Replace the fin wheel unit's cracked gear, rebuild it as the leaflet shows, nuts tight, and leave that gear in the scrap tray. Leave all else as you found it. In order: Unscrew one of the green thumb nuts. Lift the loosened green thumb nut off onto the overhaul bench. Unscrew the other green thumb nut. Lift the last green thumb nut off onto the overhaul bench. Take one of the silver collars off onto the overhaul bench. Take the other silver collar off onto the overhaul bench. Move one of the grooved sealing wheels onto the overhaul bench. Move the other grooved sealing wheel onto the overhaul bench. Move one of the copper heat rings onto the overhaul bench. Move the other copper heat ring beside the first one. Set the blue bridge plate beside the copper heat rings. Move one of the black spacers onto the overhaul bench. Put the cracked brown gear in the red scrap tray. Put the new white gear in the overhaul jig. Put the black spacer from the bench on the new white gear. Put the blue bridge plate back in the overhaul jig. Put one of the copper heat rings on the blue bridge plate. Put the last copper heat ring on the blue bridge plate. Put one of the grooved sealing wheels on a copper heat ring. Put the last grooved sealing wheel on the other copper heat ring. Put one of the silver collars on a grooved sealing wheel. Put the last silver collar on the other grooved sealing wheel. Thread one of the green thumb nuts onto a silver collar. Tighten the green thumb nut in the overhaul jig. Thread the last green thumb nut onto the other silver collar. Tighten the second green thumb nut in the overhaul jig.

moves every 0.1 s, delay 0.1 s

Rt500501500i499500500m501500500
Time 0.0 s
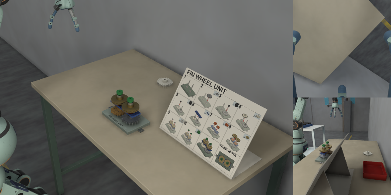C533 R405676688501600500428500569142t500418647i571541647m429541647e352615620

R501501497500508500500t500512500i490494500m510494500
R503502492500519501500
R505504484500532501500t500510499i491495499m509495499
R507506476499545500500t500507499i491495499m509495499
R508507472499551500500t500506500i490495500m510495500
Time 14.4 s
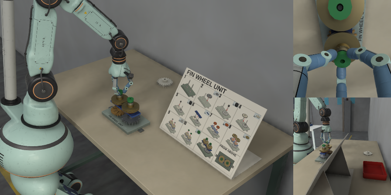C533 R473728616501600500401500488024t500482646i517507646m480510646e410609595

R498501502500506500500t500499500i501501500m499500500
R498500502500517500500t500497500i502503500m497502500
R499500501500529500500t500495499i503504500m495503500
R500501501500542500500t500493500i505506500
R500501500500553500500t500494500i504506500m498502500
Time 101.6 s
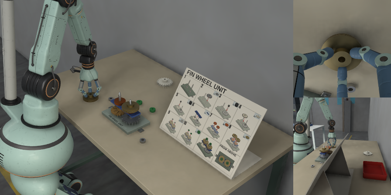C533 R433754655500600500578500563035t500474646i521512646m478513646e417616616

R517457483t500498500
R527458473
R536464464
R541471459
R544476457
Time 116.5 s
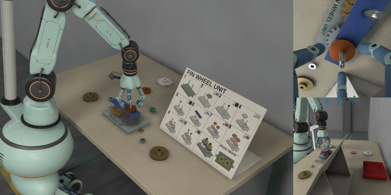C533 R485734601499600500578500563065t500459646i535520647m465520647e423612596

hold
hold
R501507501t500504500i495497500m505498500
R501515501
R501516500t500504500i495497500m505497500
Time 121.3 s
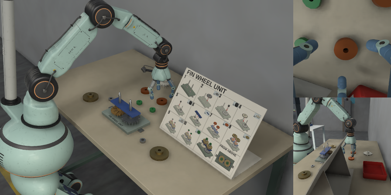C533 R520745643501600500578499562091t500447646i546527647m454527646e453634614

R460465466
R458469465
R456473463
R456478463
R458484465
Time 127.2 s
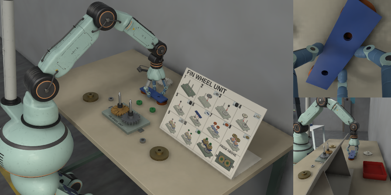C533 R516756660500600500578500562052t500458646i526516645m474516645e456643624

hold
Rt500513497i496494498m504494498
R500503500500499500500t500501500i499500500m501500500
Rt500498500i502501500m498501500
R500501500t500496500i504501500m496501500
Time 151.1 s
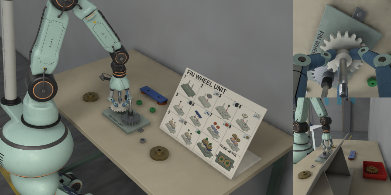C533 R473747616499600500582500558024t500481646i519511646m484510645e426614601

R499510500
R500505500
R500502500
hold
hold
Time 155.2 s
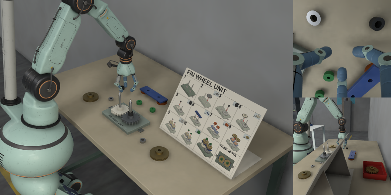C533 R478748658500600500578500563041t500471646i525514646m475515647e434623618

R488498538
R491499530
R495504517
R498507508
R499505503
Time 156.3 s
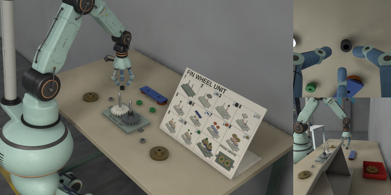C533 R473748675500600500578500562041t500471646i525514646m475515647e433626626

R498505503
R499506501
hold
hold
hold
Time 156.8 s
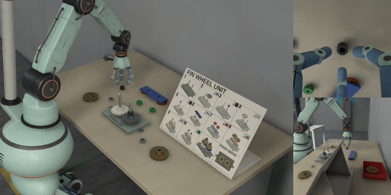C533 R472749677500600500578500563041t500471646i525514646m475515647e433627628

R500512500t500504501i497498501m505497500
R501523501500500501500
R501524500t500504500i496498500m505497500
R500516500t500506500i495497500m505497500
R499508499t500506500i495497500m505497500
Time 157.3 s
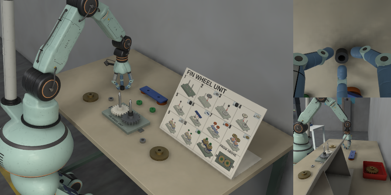C533 R472757677499600500578501563032t500476647i522512647m480512647e436631631

Rt500505500i495497500m505497500
R500501500t500506500i495497500m505497500
Rt500505500i495497500m505497500
Rt500502499i497499499m503499499
Rt500505497i493497496m507497496
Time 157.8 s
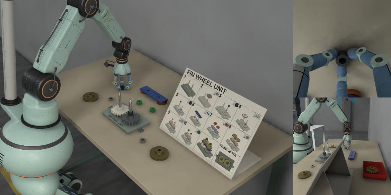C533 R472758677500600500578500563021t500482648i517509648m484509648e437632631

Rt500508496i489494494m511494494
Rt500509496i488494494m511494494
hold
hold
R500496500
R500489499
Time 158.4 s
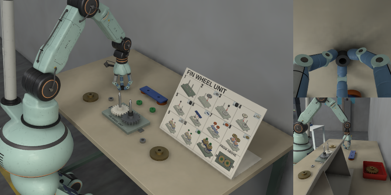C533 R472758677500600500578500563019t500483647i516509646m486508646e437632632

R500477494
R501466485
R501462472
R501462461
R501466453
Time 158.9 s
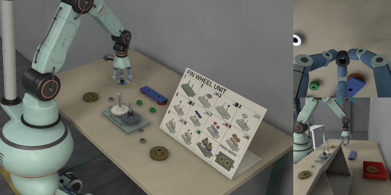C533 R472745670500600500578500563019t500483647i516509646m486508646e431623622

R501470449
R501473447
R501476447
R501479446
R501482446
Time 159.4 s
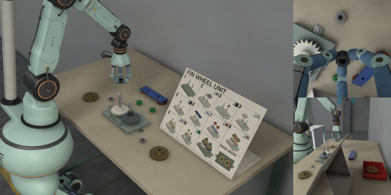C533 R473729643500600501578500563019t500483647i516509646m486508646e418612603

R501486451
R501491458
R501498470
R501503481
R501503491t500508496i489493494
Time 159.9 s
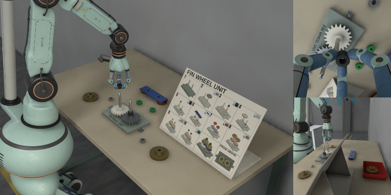C533 R473723619500600501578500563019t500483647i516509646m486508646e408609595

hold
hold
hold
R500506500
R499512499
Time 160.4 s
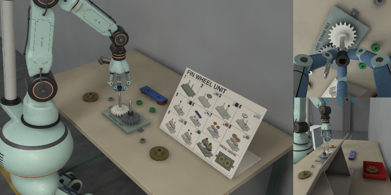C533 R473723617500600500578500563019t500483646i516509646m486508646e408609595

R499514499
R500515500
R500521500
R500527500
R500532500
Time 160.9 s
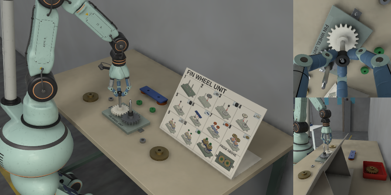C533 R473732616500600500578500563019t500483646i516509646m486508646e413610597

R500532500
R499525500
R499516500
hold
R500502500
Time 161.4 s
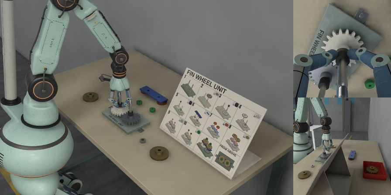C533 R473746616499600500578501563019t500483646i516509646m486508646e425614601

hold
hold
Rt500506497i492495496m508496496
R500500500500499500500t500502499i497498499m503499499
Rt500499500i501501500m499501500
R500498500500501500500t500497500i503502500m497501500
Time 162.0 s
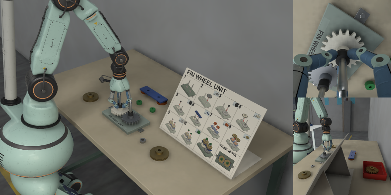C533 R473747616500600500577500563020t500482646i517509647m485509646e425614601

R500489500t500495500i504503500m496502500
R500478500t500483500i514508500m485509500
R500467500t500474500i523513500m476514500
R500460500t500472500i524514500m474515500
R500460500t500481500
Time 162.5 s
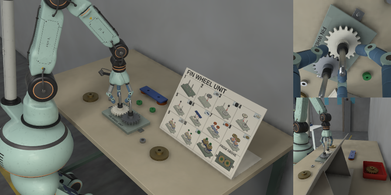C533 R473735616500600500578500562061t500460647i534519647m467519647e418611598

R502466501
R507476507
R514487514
R525498526
R535508536
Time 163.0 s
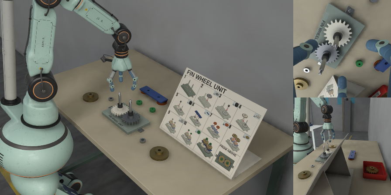C533 R477722621500600500578500562090t500447647i546526647m454527647e410609595

R541515542
R541519543
R540523541
R540526541
R539529540
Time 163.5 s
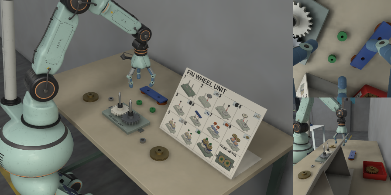C533 R498731642499600499578501562090t500447647i546526647m454527647e433619608

R537531539
R531533532
R523532524
R513527514
R505521505
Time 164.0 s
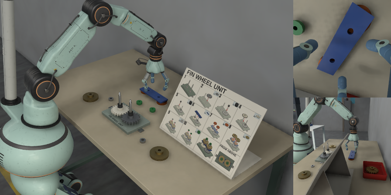C533 R515747659499600499578501562090t500447647i546526647m454527647e452637622

R501511500
hold
R500500500
hold
R500502500t500506500i495497500m505497500
R500508499500499500500t500512500i490494500m510494500
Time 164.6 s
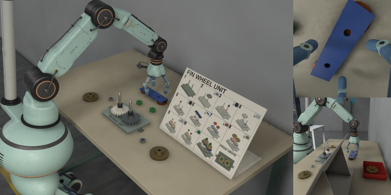C533 R515751660500600500578500562090t500447647i546526647m454527647e454640623

R501515499t500512500i490494500m510494500
R501515499t500512500i490494500m510494500
R500510500t500502500i497499500m502498500
R500505500t500507498i491495498m509495498
Rt500515495i483489494m517489494
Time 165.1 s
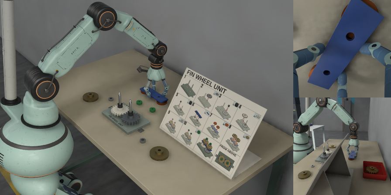C533 R515757660499600500578501563065t500459647i535520647m465521647e456643624

R500501500t500520494i478486491m523486491
Rt500520494i483487493m517487493
Rt500525492i487484494m513485494
Rt500525493i492484496m508484496
Rt500523493i493483495m507483496
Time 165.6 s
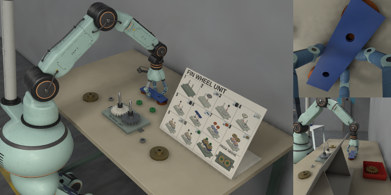C533 R515757660499600500578501563048t500460646i522518643m479518643e457643624

hold
Ri493482495m506482495
hold
Rt500524493i494482495m505482495
hold
Ri486487493m514488493
R500500500
R500495500
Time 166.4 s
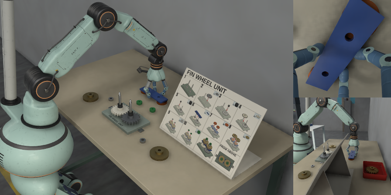C533 R515757660499600500578501563048t500459646i522517644m478517644e457643624

R500487499
R497473496t500522494i491488495m508488495
R493461490t500521494i493489495m506489496
R485456478t500519495i495489496m504489497
R478456467500500500500i496490497m503490497
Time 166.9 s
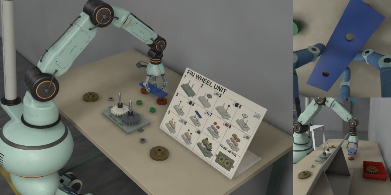C533 R514747658500600500578500563045t500460646i518518643m482518643e452637621

R472460459t500518496m503490498
R470467456
R468473453
R467477452
R466482450i496490497
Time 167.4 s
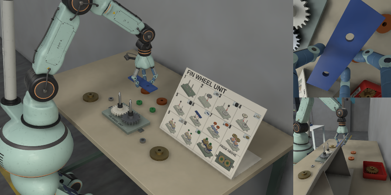C533 R499727636501600501578499563045t500460647i519518643m482518644e433618606

R467487451t500517496i497491498m503491498
R471494458i498491498m502491498
R477500467
R486507480t500516496
R494511491m501492498
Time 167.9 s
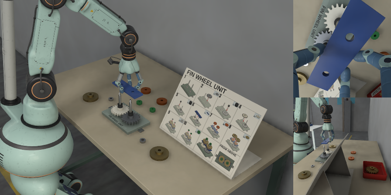C533 R483722613501600501578499563046t500460647i519518644m481518644e414610596

R499509497
hold
Rt500517496i497491498m503491498
Rt500518495i496490497m504490497
R500500500500501500500
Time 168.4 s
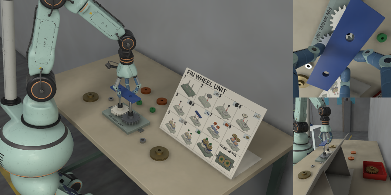C533 R481725611500600500578500563046t500460647i519518644m481518643e415610596

R500505499
R499510499m503491498
R499513499
R500513500
R500515500
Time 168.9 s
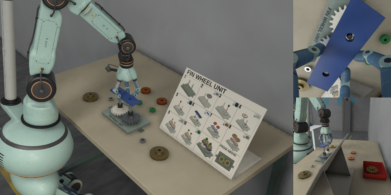C533 R481730610500600500578500562046t500460647i519518643m481518643e417611597

R500519500
R500524500
R500527500
R500522500
R500514499
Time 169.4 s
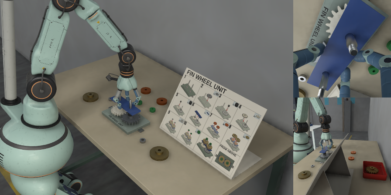C533 R481742610500600500578500562046t500460647i519518643m481519643e426614599

R499506499
hold
Rm504490497
hold
R500501500t500513497i496494498m504494498
Rt500505499i499497499m501497499
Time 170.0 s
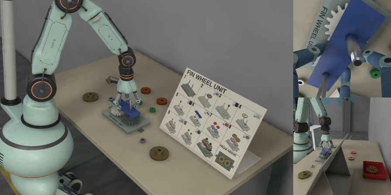C533 R481745610500600500578500562045t500460647i519519643m482519643e428615600

Rt500499500i501500500m499500500
Rt500497500i503501500m497501500
R500499500t500495500i505502500m495502500
R500490500t500487500i520508502m479508502
R500478500t500489500i521506503m478506503
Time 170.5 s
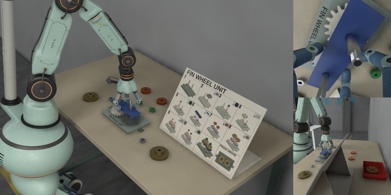C533 R481744610500600500578500562054t500456647i523521644m478521643e428615600

R500466500t500497500i516503502m483503502
R500458500t500503500
R500462500m498499501
R501471502
R505484512i501499501
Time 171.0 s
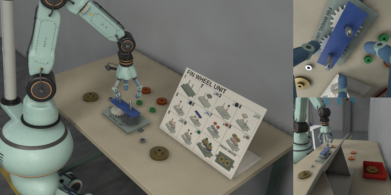C533 R481726610500600500578500562082t500450647i541525646m458525646e416610596

R508493524m500499500
R514500538
R518502549
R519505555
R520507557
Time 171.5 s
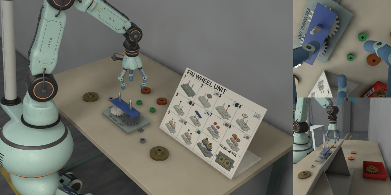C533 R488723628500600499578500562081t500451647i542524647m458524647e421612600

R520510557
R520512556
R519514555
R518517553
R516521545
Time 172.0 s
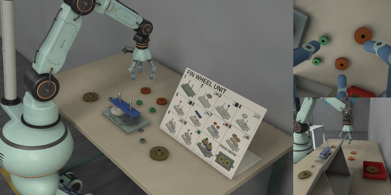C533 R499729659499600499578501562081t500451647i542524647m458524647e436622614

R512523533
R507522518
R503518506
R501510501
R500503500
